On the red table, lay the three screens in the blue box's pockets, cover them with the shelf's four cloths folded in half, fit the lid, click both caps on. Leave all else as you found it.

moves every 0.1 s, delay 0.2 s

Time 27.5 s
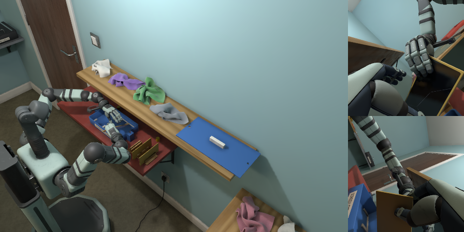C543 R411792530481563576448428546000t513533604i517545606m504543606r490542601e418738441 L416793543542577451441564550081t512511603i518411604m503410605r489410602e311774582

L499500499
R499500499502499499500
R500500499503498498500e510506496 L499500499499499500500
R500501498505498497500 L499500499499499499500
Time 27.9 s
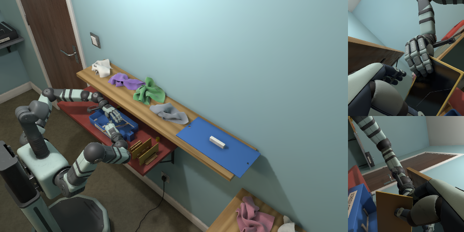C543 R411792530481562576448428546000t513533604i517545606m504543606r490542600e418738441 L416793543542577451441564550081t512511603i518411604m503410605r489410602e311774582

R500501497506498496500e514510494 L499500499500499498500
R500501498507497496500 L499500500500499498500
R500501498507496496500e516513495 L499500500499499498500e498507503
R500502498508496495500e517515492 L499500500499498498500
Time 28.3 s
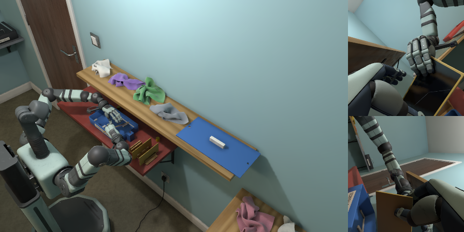C543 R412792529481557580443427538000t513533604i517545606m504543606r490542600e422741438 L416793543544576451442565548081t512511603i518411604m503410605r489410602e311774582

R500502497508497495500 L499500499499498498500
R500501497507497495500e512512498 L499499499499499497500
R500501498507497496500 L498500499499499498500
R500501498505498497500e510511497 L498500499499499499500
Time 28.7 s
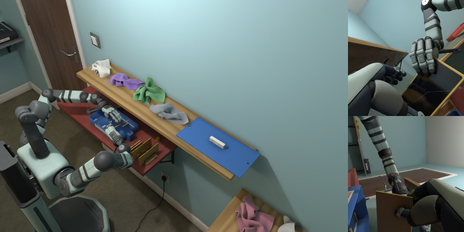C543 R412793529480549585436428527000t513533604i517545606m504543606r490542600e428746436 L416793543547573451442568546081t512511603i518411604m503410605r489410602e310776583

R499501498503498498500
R499500499502499499500e506506498 L499499500500500499500
hold
hold
